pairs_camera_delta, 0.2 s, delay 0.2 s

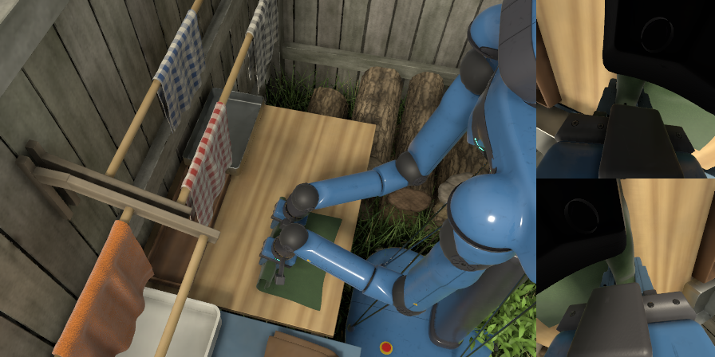R 36 146 1556, -29 42 86, -91 -39 -11, 30. L 3 248 1495, -28 43 86, 92 39 11, 33. Base. Camera 1423, -5 -53 -85

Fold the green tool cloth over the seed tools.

R: position x=+0 y=-2 z=-5 rotation rx=+4.0 ry=-12.3 rz=+7.0 grip=-4 | L: position x=-1 y=-3 z=-4 rotation rx=+4.4 ry=-12.3 rz=+6.5 grip=-4 | base forward=+0 left=+0 turn_left=+0.0
